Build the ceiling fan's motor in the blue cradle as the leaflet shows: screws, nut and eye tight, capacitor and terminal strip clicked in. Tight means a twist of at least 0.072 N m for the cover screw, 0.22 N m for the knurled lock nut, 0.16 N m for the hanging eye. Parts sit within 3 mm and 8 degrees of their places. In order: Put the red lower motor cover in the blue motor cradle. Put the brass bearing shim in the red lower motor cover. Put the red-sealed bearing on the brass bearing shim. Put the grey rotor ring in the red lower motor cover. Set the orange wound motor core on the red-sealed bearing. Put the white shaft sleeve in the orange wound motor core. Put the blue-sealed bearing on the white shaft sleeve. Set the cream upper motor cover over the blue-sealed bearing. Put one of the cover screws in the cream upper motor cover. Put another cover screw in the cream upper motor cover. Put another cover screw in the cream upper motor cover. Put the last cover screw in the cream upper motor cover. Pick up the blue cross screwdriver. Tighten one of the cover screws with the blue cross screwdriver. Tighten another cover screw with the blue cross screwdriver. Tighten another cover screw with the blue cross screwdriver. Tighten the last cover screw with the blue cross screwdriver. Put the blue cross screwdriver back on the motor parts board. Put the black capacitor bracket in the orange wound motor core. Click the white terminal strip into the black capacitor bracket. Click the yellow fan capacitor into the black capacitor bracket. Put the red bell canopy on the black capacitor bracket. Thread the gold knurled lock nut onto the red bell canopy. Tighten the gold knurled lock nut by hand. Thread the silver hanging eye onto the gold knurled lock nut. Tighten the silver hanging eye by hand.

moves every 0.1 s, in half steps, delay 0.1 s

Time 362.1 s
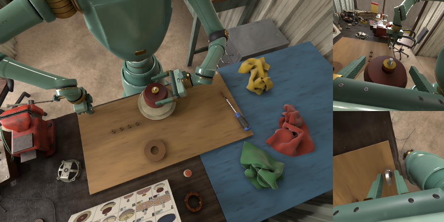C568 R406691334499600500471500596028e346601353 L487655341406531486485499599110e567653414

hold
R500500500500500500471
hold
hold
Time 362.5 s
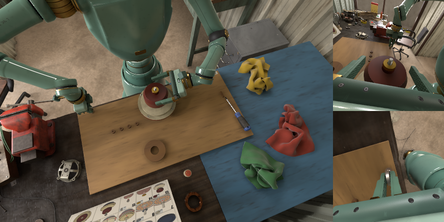C568 R406691334499600500471500596007e346601353 L488655341406531486485499599110e567653415

hold
R502494502
R508478502500490500500 L498494500
R520460501500476500500 L498490502
R546448504500448500500
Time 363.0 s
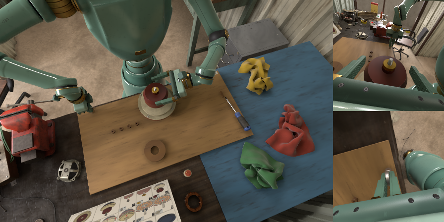C568 R407689334499600500469500595008e346601353 L487655341406531486485499599110e567653414

R570446508500424500500 L500498502
R582446507500412500500
R582446507500410500500e562472446
R582446509500408500500e568468448
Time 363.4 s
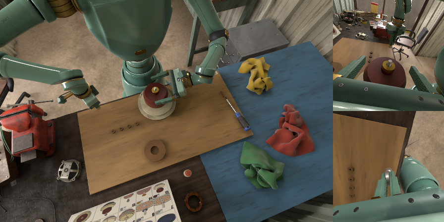C568 R420678335500600499427500569008e353597345 L487654341406531486485499599110e567652414

R584444509500408500500e574466451
R582446507500408500500
R582446507500408498500
R582446509500408498500
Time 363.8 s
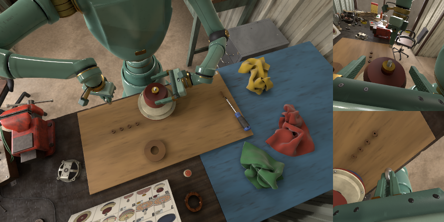C568 R437667336500600499400500509008e369590335 L487654341406531486485499599110e567653414

R582446509500410500500
R582446507500410500500
R582446507500408500500
R582446509500408498500
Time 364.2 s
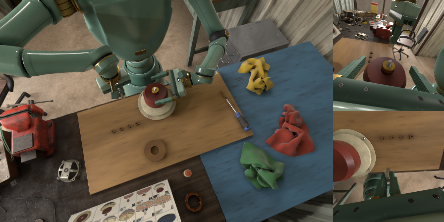C568 R455656337500600500417500445008e385586329 L487654341406531486485499599110e567653414

R582446509500410498500
R582446509500408500500
R580448507500410500500
R576456507500410498500
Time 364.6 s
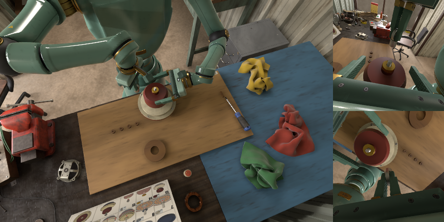C568 R475643339500600500477500403008e406583327 L487654341406531486485499599110e567653414

R566474506500420498500
R544504504500448500500e542520501
R520528503e520520499
R504526502
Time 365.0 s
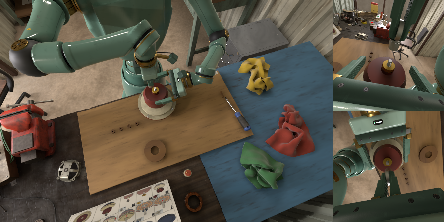C568 R486639340500600501523501403008e415586327 L487654341406531486485499599110e567653414

hold
R498500502500500498500
hold
hold
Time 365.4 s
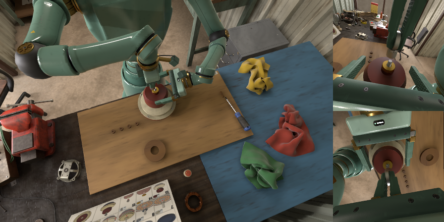C568 R487643340501600501524501403008e416588327 L487654341406531486485499599110e567653414

R500498500
R504498502
R510498504
R512500504
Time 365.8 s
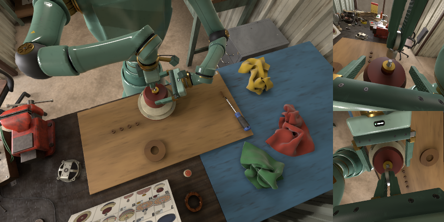C568 R488643340501600501524501403008e416588327 L487654341406531486485499599110e567653414

R510500504
R506500502
hold
R500502502
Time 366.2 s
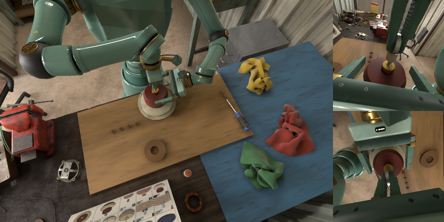C568 R490643340501600501524501403008e418588327 L487654341406531486485499599110e567653414

R500506502
R500510502
R500510500
R498510500
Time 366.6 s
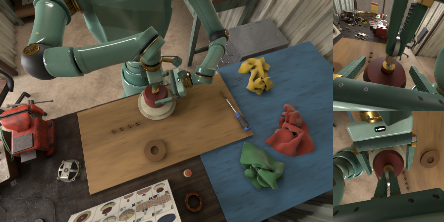C568 R490645340501600501524501403008e418589327 L487654341406531486485499599110e567653414

R498508502
R500506502
hold
hold
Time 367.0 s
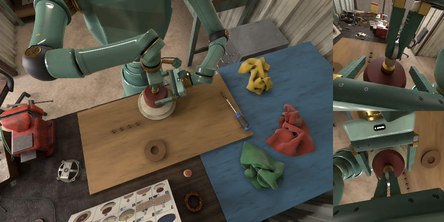C568 R490646340501600501524501403008e418591327 L487654341406531486485499599110e567653414

R500500500500548500504 L500500500500500500460
R500500500500594500500 L500498500500500500460
R500502500500614500500 L500498500500500500460
R500502500500614500500 L500500500500500500460
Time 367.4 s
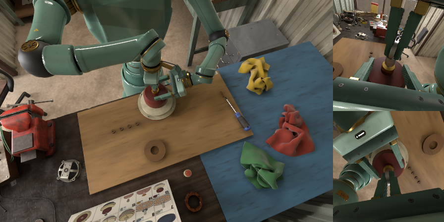C568 R490646340501600501481501402008e419587327 L487654341406531486485499599070e567653414

R498502500500616500500 L498500500500500500460
R498502500500616500500 L500500502500500500460
R498502500500616500500e506452514 L500498502
R500502500500616502500 L500498500500500500460
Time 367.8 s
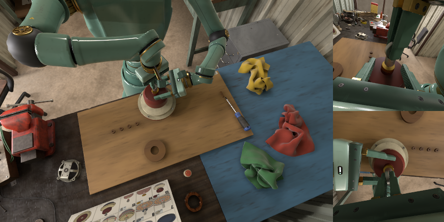C568 R490646340501600501414501449008e419578329 L487654341406531486485499599049e567653414

R500502500500616502500 L500498500500500500466
R498502500500616500500
R498502500500616500500e511454522
R498502500500616502500
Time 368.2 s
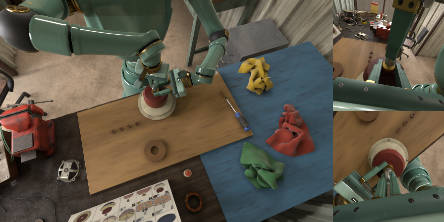C568 R490646340501600501408501540008e421566334 L487654341406532486485499599031e567653414

R498504500500616502500
R498504500500614502500
R498504500500616502500e513472520
R498504500500616502500e508488510
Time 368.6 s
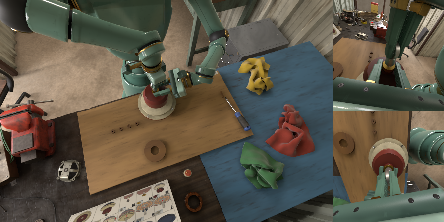C568 R490646340501600501460500591008e424559338 L487654341406532486485499599031e567653414

R498504500500616502500e502498502
R498504500500614500500e500502498
R498504500500614500500e500502498
R498504500500616502500e502504498
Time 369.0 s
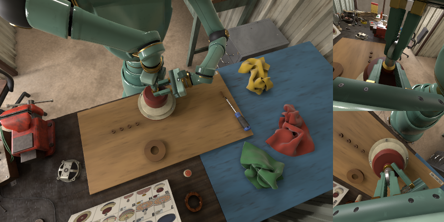C568 R490646340501600501542499591008e425557339 L487654341406532486485499599031e567653414

R498504500500616502500e500504498
R498504500500614500500e500504498
R498504500500614500500e502502500
R498504500500614502500e502504498
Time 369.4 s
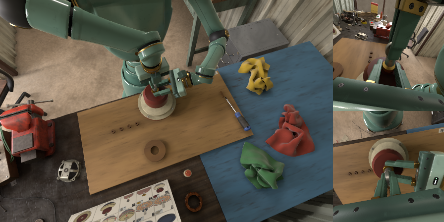C568 R490646340501600501596499529008e425557339 L487654341406532486485499599031e567653414

R498504500500616502500e504498502
R498504500500616500500e510490510
R498504500500614500500
R498504500500600502534
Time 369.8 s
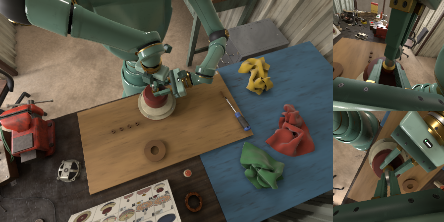C568 R490646340501600501585499447008e426556340 L487654341406532486485499599031e567653414

R500504502500518502500
R500502502500430500500
R498498500500384500500
R498498500498376500500
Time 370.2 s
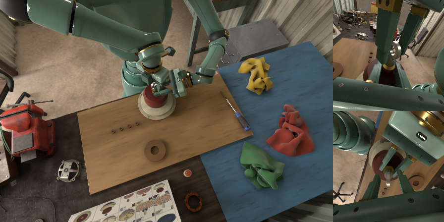C568 R490647340501600501592500462042e425558339 L487654341406532486485499599031e567653414

R500498502498376498500
R500496502500378498500
R500498502500378500500
R500498502500376500500
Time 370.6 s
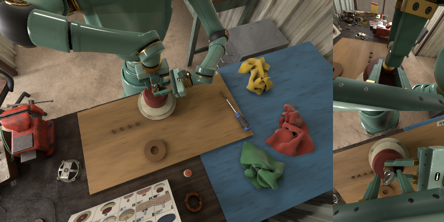C568 R489646340501600501592499538042e421566334 L487654341406531486485499599031e567653414

R500498502500378500500
R500498500500378500500
R500498500498378500500
R500498502498376500500
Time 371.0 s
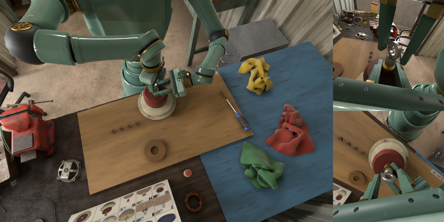C568 R490646340501600501527499596042e419576330 L487654341406532486485499599031e567653414

R500498502500378500500
R500500502500394500465
R498500500500478500500
R498500502500568500500
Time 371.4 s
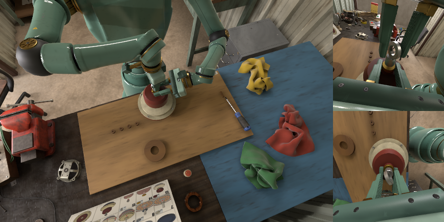C568 R490646340501600501452499588015e419585327 L487654341406532486485499599031e567653414

R500498502500614500500
R500498502500624500500
R498498502500626502497
R498500500500624502504
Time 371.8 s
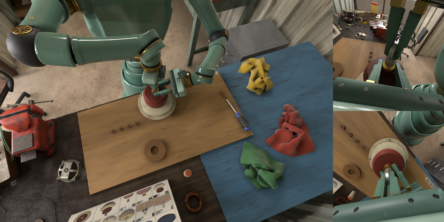C568 R490646340501600501529499596008e419578329 L487654341406532486485499599031e567653414

R498500500500622502500
R498500500500624502500
R498500502500624502500
R498500502500622502500
